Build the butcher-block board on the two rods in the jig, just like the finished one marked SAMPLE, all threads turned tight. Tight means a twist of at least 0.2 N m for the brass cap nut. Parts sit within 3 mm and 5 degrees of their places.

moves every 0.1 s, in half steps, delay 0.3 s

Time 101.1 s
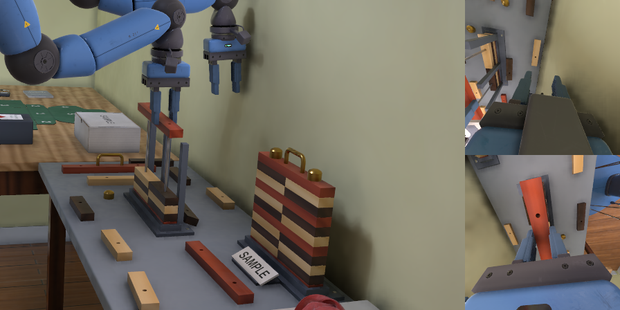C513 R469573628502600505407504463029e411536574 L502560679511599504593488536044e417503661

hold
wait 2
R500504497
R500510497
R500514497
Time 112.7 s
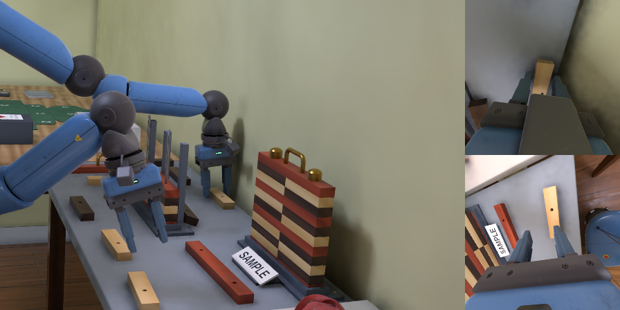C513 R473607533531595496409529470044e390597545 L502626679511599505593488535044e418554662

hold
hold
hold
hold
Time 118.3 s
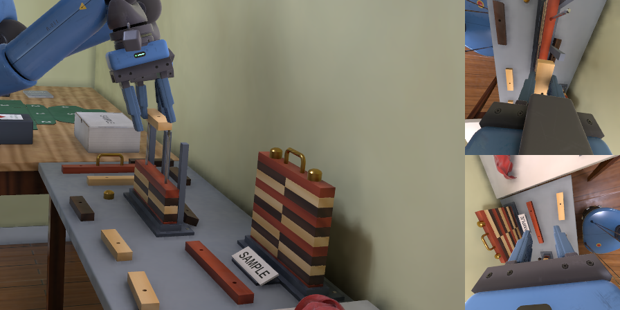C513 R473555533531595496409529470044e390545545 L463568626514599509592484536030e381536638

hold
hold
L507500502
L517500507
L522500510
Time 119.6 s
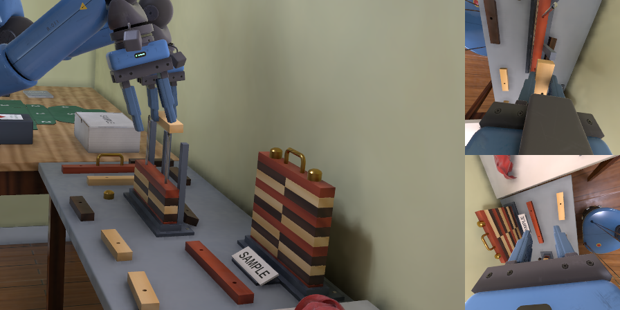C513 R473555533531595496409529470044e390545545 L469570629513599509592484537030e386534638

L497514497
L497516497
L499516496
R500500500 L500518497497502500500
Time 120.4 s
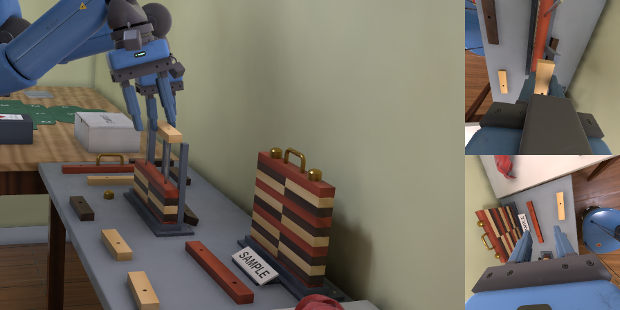C513 R473555533531595496409529470044e390545545 L469575629513599509592484537030e384534639

hold
hold
L500516497
L500536497
L499556498
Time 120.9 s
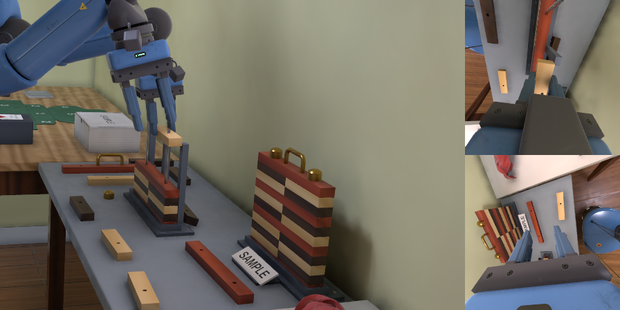C513 R473555533531595496409529470044e390545545 L469577629514599507592485537030e384535639

L502568499
L502576499497500500500
L499572498
L499552498
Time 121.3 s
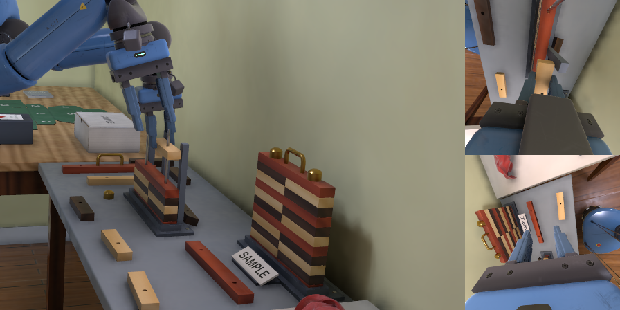C513 R473555533531595496409529470044e390545545 L469589629513599507592485537030e383535639

L499530498
L500512497
hold
hold
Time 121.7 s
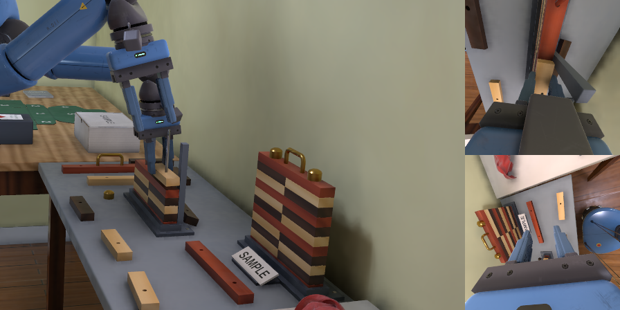C513 R473555533531595496409529470044e390545545 L469600629514599505592485537030e382535640

hold
hold
L499500498500502500514
hold
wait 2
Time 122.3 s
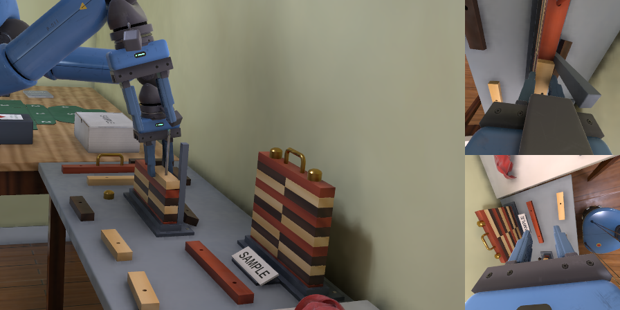C513 R473555533531595496409529470044e390545545 L469601629514599506592485537030e383535640

hold
L500500500
L501492502
L501476502
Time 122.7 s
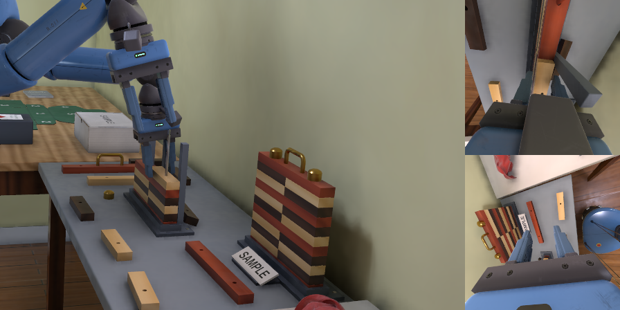C513 R473555533531595496409529470044e390545545 L469601628514599506592485537044e382535640

L500454500
L498428501
L500416500
L500416500
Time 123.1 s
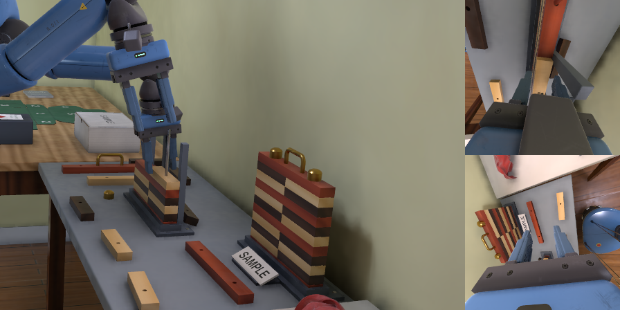C513 R473555533531595496409529470044e390545545 L469596628514599505592485537044e382535640

L500430506
L502452517500500503500
L506468543498500504500
L509476577497500505500
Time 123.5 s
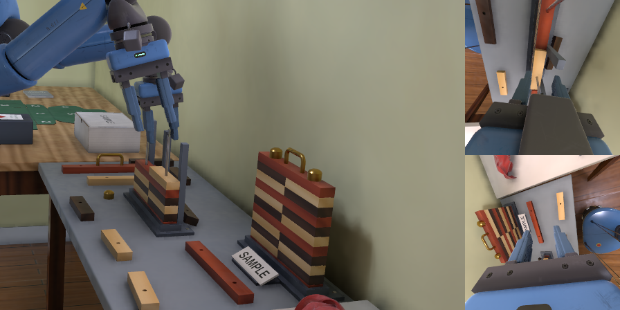C513 R473555533531595496409529470044e390545545 L469578629514599505592485537044e383535640

L512484604498500507500
L512490617498500507500
L512494623498500507500
L511496624
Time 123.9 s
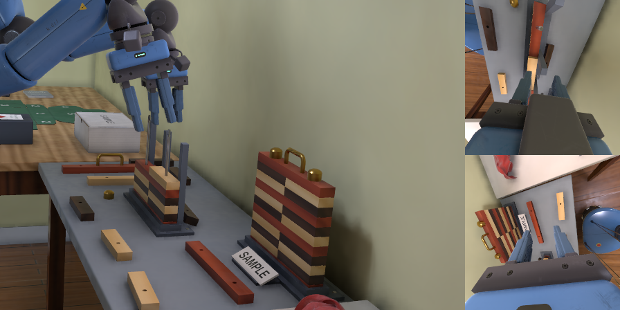C513 R473555533531595496409529470044e390545545 L470573641511599504592489537044e386534643

L506498622498500504500
L502500623500500506500
L502500623501500504500
L503500625500500503500
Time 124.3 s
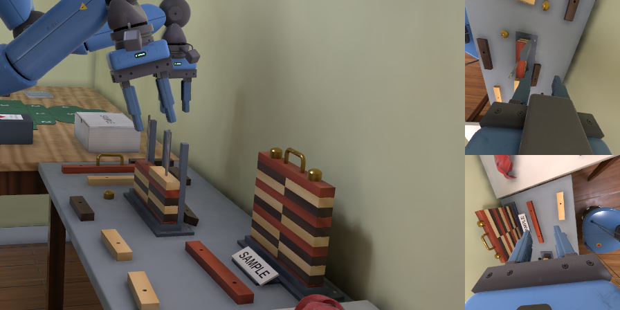C513 R473555533531595496409529470044e390545545 L472572668506600502593493537044e391531654

L503498625498500504500
L501498622
L502498611500500503500
L501498592
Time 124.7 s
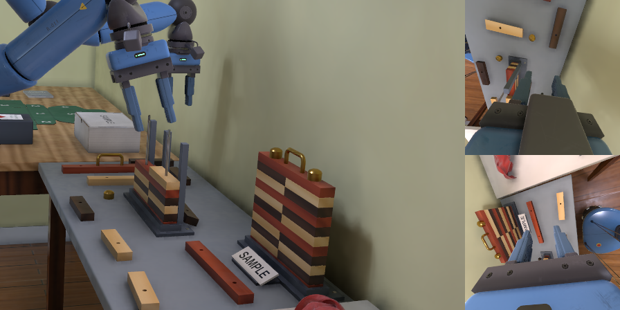C513 R473555533531595496409529470044e390545545 L472572700502600501593498537044e397522670

L501498568501502502500
L500500543
L500498521500500500500
hold
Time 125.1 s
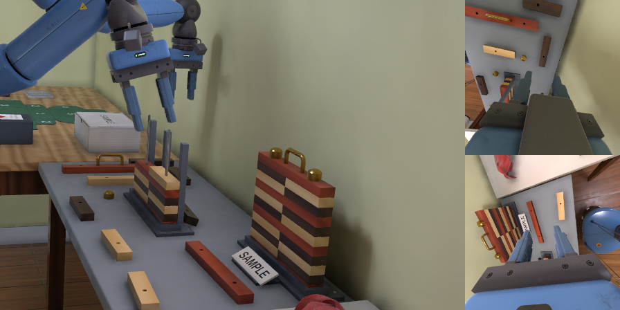C513 R473555533531595496409529470044e390545545 L472572719500600500593500537044e401515679

hold
hold
hold
hold
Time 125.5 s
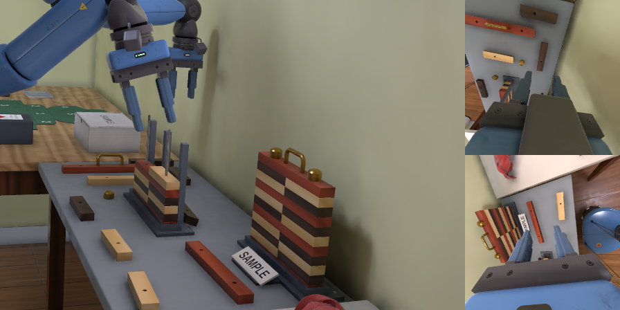C513 R473555533531595496409529470044e390545545 L472572724500600500593500536044e403511683

R500502500 L500502500
R500510500e500510500 L500510500e501508502
R500524500e500524500 L500522500e501524502
R500536500e500536500 L500536500e500536500
R500544500e497540500 L500544500e500540500
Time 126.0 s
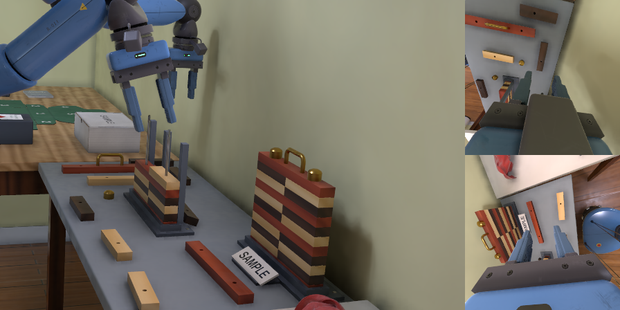C513 R473555533531595496409529470044e390545545 L472572723500600500593500536044e403511683

R500550500e493542501 L500550500e500540500
R500544500e496540501 L500546500e500538500
R497538500e500538500 L500538500e500538500
R499538498e500540500 L500536500e500538500
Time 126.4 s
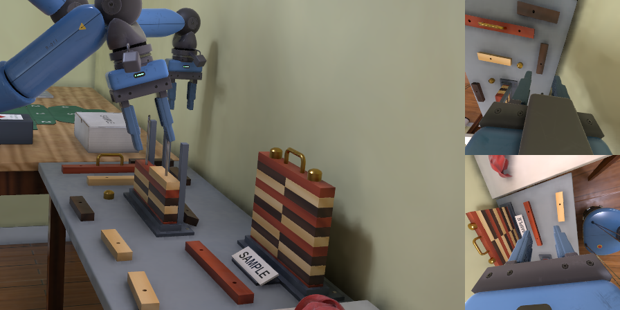C513 R473564533531595496409529470044e389552545 L472581723500600500593500536044e403517683

R500540500e500540500 L500538500e500540500
R500536500e503540500 L500536500e500540500
R500536500e503540500 L500538500e500540500
R500538500e502540499 L500540500e500540500
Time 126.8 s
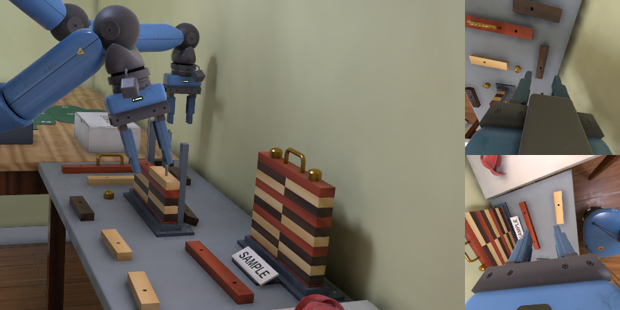C513 R473575533531595496409529470044e389563546 L472592723500600500593500536044e403528683

R500540500e500540500 L498540501e500540500
R500538500e500540500 L498538501e500540500
R500538500e500540500 L500536500e500540500
R500540500e500540500 L499538498e502540499
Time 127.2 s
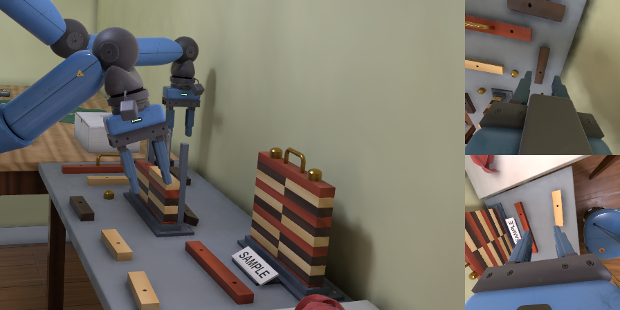C513 R473582533531595496409529470044e389570546 L472600723500600500593500536044e403535683

R500538500e500540500 L500538500e500540500
R499532498e504540499 L500532500e500540500
R499520498e509534498 L500522500e500536500
R500510500e507518499 Le500518500
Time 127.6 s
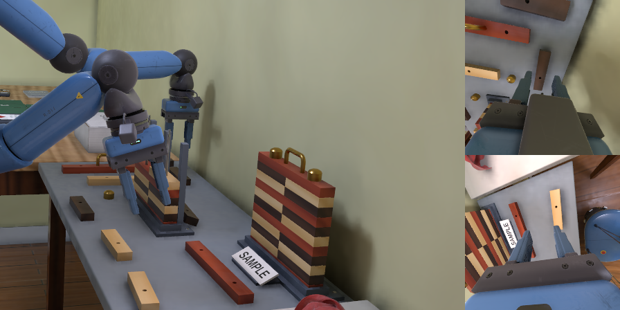C513 R473591533531595496409529470044e389579546 L472608723500600500593500536044e403544683

R498502501
hold
hold
hold
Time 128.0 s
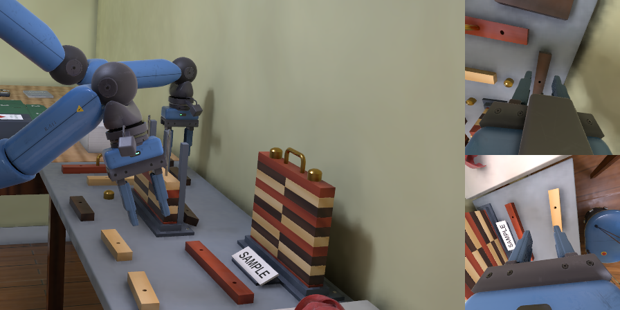C513 R473595533531595496409529470044e390586545 L472612724500600500593500536044e403551683

L500512500
L500522500
L500532503
L500538503
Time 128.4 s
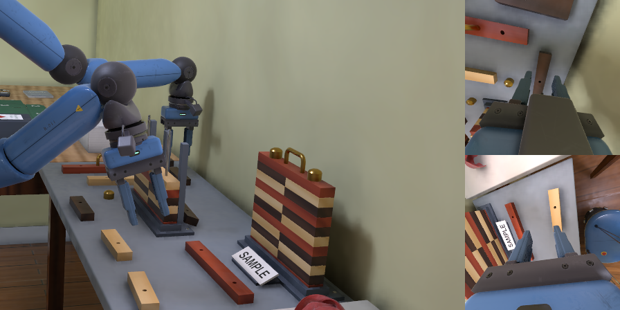C513 R473595533531595496409529470044e390585545 L472612724500600500593500536044e403551683

L498542501
L500542500
L500530500
L500516500
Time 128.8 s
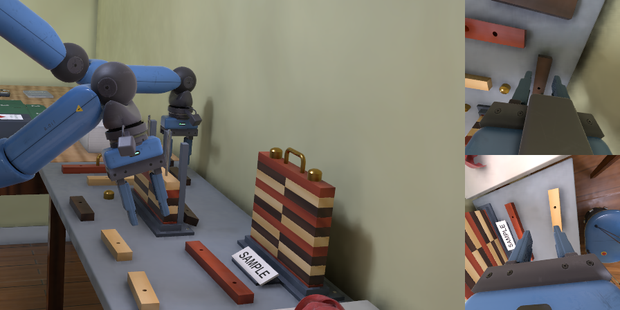C513 R473595533531595496409529470044e390585545 L472620724500600500593500536044e404550684

hold
hold
hold
hold
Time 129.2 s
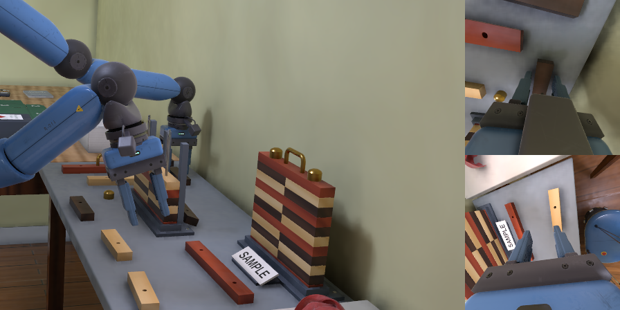C513 R473595533531595496409529470044e390585545 L472626724500600500593500536044e405547685

hold
L500500500500500500460
L500500500500500500460
L500500500500500500460
hold
L500498500500500500470
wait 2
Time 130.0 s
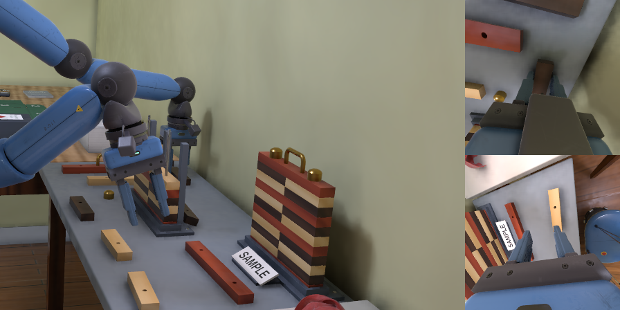C513 R473595533531595496409529470044e390585545 L472626724500600500593500536030e405547685

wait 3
R500496500 L499496498
R500488500e500488500 L499488498e500490500
R500476500e500474500 L500476500e503472500
R499464498e500464500 L500464500e503460500
R499456498e503460500 L499454498e499462498
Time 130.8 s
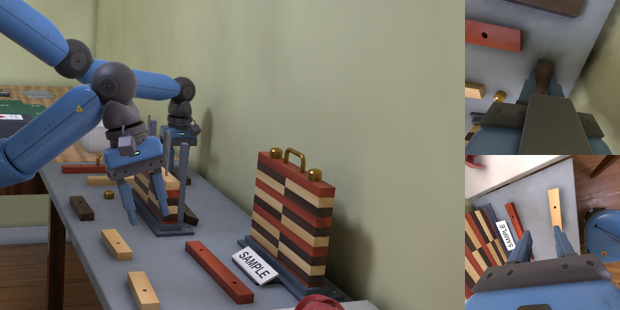C513 R473595533531595496409529470044e390584545 L472625724500600500593500536029e405547685

R500446500e509458498 L499444498e496466498
R500450500e506458500 L500450500e499464498
R500458500e500460500 L498460501e500460500
R500462500e500460500 L500460500e500458500
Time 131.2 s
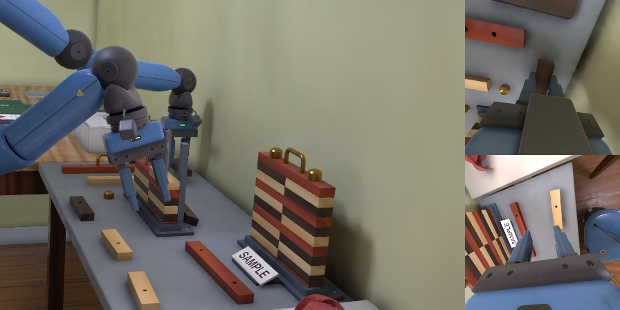C513 R473586533531595496409529470044e391576545 L472616724500600500593500536029e405539684

R500460500e500460500 L500460500e500460500
R499462498e497460500 L500462500e502458499
R499460498e500460500 L500458500e500460500
R500462500e498460501 L499460498e500460500
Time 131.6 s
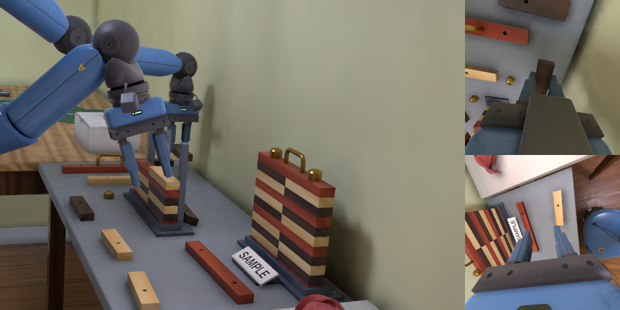C513 R473576533531595496409529470044e391567545 L472607724500600500593500536029e405530684

R500460500e500460500 L499460498e500460500
R498458501e500460500 L500458500e500460500
R500460500e500460500 L500460500e500460500
R500460500e500460500 L498460501e500460500
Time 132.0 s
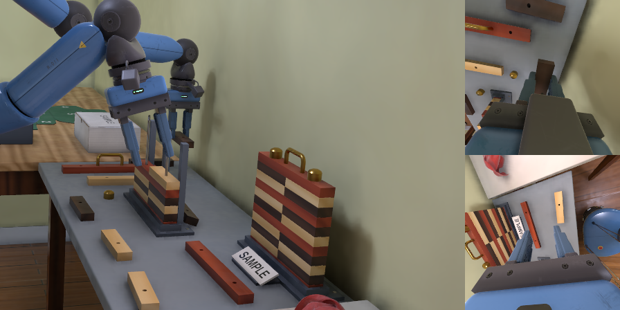C513 R473567533531595496409529470044e391558545 L472598724500600500593500536029e405521684

R499462498e497460500 L500460500e500458500
R499468498e493460501 L500468500e504454502
R500480500e491468502 L499480498e504462502
R500492500
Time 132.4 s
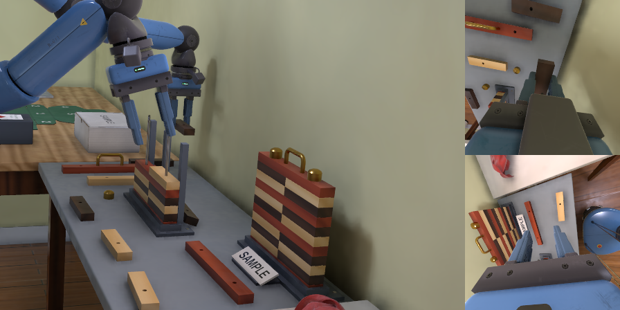C513 R473558533531595496409529470044e391549545 L472589724500600500593500536029e405512684

L500498500
hold
hold
hold
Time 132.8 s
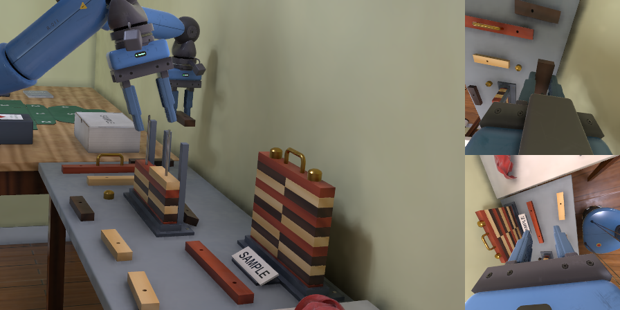C513 R473555533531595496409529470044e390545545 L472585724500600500593500536029e405507685

R497508500500500503500 L498496491500508500500
R497522500501500504500 L497494481500520500500
R497542500502500509500 L498492467500540500500
R497562500502500511500 L497488454500556500500
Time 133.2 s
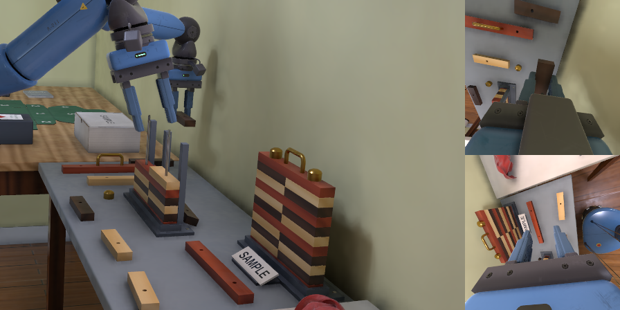C513 R473555533531595496409529470044e390545545 L472586724500600500593500536029e405507685

R497582500502500514500 L495486443500566500500
R496594501502498517500 L494484439500572500500
R494598500503498516500 L494484439500574500500
R494598500503500516500 L495484440499574498500
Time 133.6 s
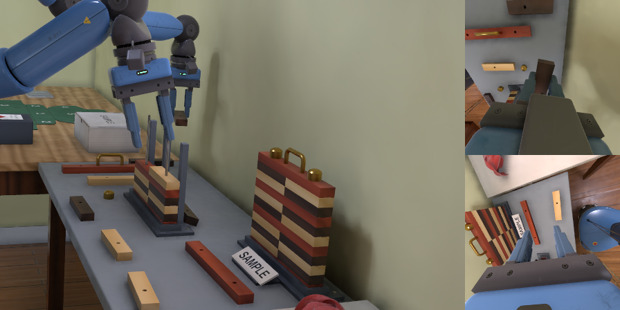C513 R473567533524597497407522470044e387545546 L472583716500600500600500502029e401516677

R494598502502500514500 L494484439499574498500
R497596503501500513500 L494484439500574500500
R496586501502500511500 L495486440500574500500
R497574500502500509500 L495486440500574500500
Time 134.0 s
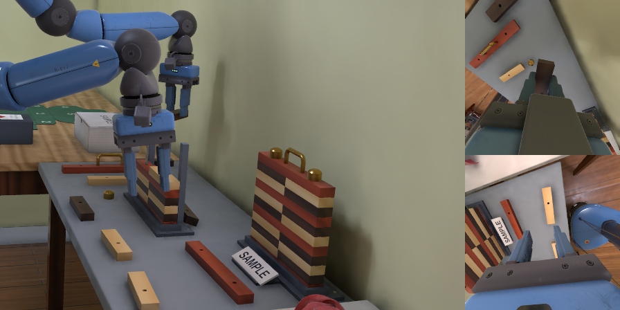C513 R472589533511599499405510470044e388545546 L471580702501600500585499448029e396523670

R497558500501500507500 L494484439500574500500
R497542500500500506500 L494484439502572499500
R500522500 L494484439500572497500
R500508500 L494484439500574500500
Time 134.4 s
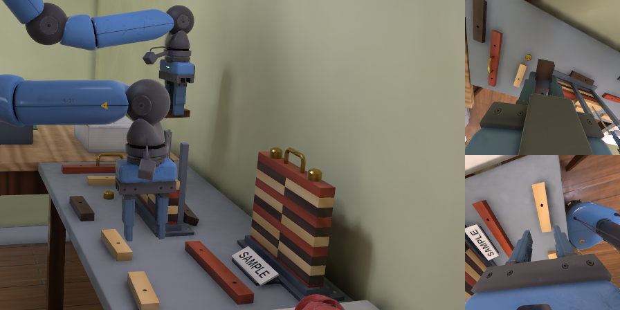C513 R471606534503600500405503470044e390545545 L470577690502600500549499413029e394527665

R500502500500500500500 L495484440502574499500
L495486440502574499500
R500500500 L495484440502574499500
L494484439500574497500
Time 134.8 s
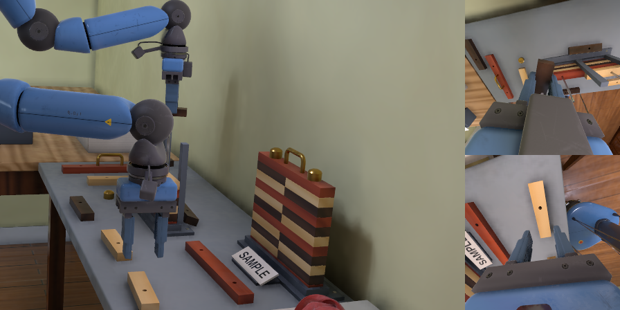C513 R471612534500600500405500470044e392545545 L469573675502600499488500401029e391530657

L494486439500572497500
L494486442502570499500
L495490449502562499500
L494494457500550497500
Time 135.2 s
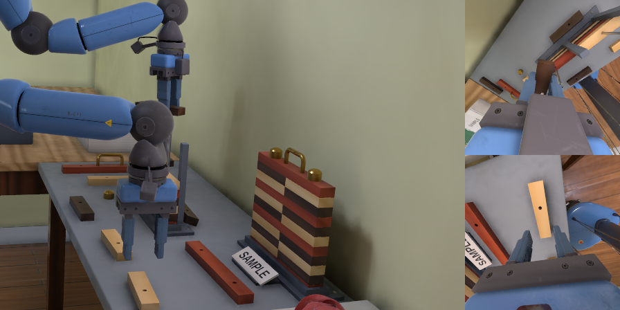C513 R471613534500600500405500470044e392545545 L468570663504600499442501419029e389531653

L495498470500534497500
L495500483502520499500
L498498491
L499498498500502500500
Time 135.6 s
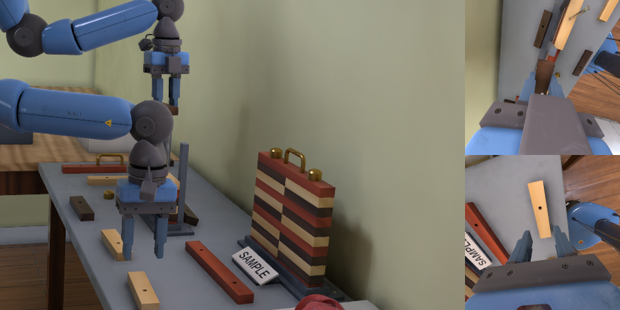C513 R471613534500600500405500470044e392545545 L467568651505600498411503454029e388532649

hold
hold
hold
L493500498
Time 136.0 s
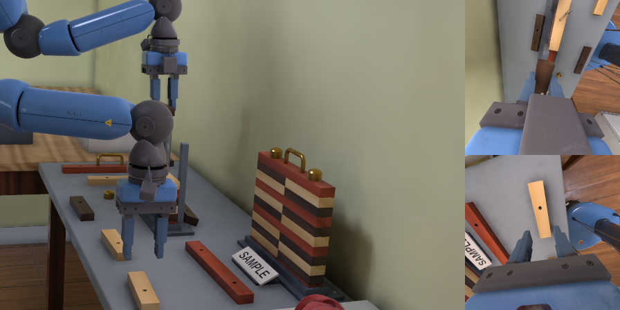C513 R471613534500600500405500470044e392545545 L467568649505600498407504463029e387533648

L486500496
L481500493
L479502492501498502500
L483504493
L489504496
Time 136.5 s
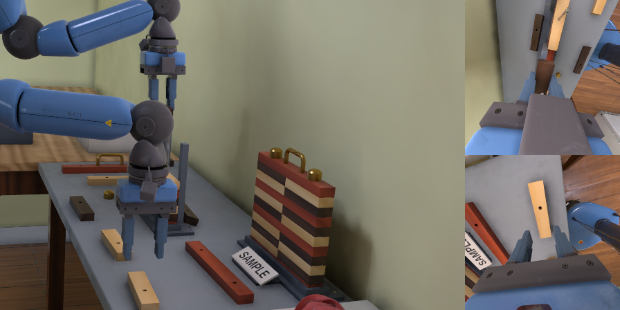C513 R471613534500600500405500470044e392545545 L465568648505600498407504463029e385534648

L493504498
L497504500
L500508500
L500510500
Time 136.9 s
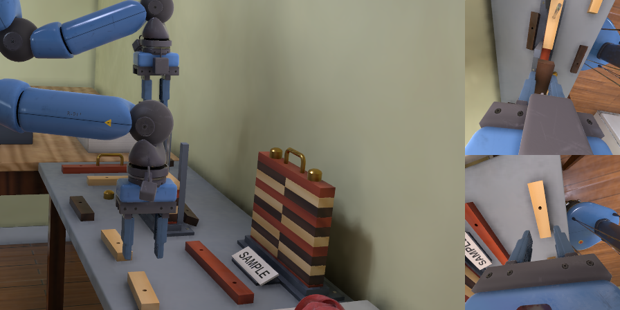C513 R471613534500600500405500470044e392545545 L462569647505600499408504462029e383535647

L497512500
L496512501
L496514501
L497518503
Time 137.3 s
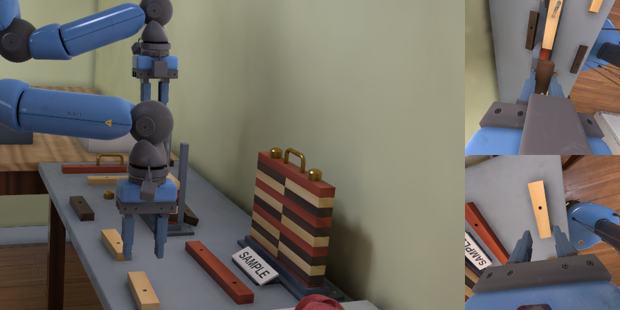C513 R471613534500600500405500470044e392545545 L462571647504600499408504462029e382536647

L498520501503500503500
L498520501504500505500
L500512500504500502500
L500504500
